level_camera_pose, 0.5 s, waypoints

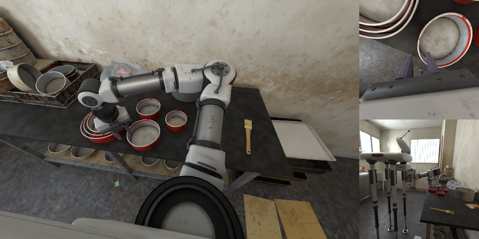R -238 456 302, 6 100 3, 85 -7 52, 34. Base. Head 8 50. Camera 1326, 0 77 64, 100 0 0
R441614325506600503585493552034 B500500500 E500500

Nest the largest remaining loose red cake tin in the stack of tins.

R442626325506600503585493552034
